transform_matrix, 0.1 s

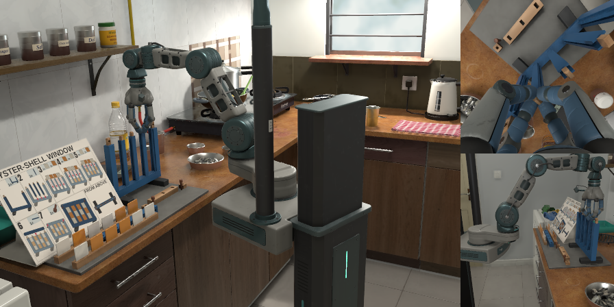R 631 125 1069, 0 0 -100, 94 34 1, 8, tips 0 -12 157, 11 0 157, 0 15 157, -11 0 157. Base. Camera -1015 1099 1548, 73 -62 -30, -66 -75 -4
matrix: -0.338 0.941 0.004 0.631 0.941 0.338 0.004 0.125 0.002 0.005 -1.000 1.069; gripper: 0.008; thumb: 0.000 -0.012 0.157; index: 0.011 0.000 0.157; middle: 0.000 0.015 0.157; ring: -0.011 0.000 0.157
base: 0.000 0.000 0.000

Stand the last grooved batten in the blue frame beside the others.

matrix: -0.338 0.941 0.001 0.631 0.941 0.338 0.003 0.125 0.002 0.001 -1.000 1.066; gripper: 0.014; thumb: 0.000 -0.016 0.157; index: 0.015 0.000 0.157; middle: 0.000 0.019 0.157; ring: -0.015 0.000 0.157
